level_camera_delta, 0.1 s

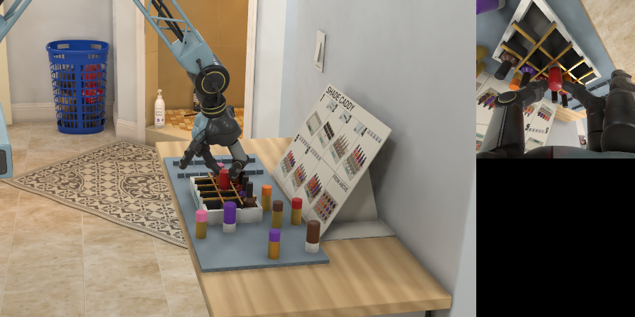R -11 632 1646, 16 94 31, -82 -5 57, 23, tips 0 -25 175, 30 108 170, 0 22 178, -30 103 173. Camera 738, 1 34 94, 100 -4 0

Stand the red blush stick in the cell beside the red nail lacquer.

R500512500500500500485t500510496i500500500m500485494r500505496
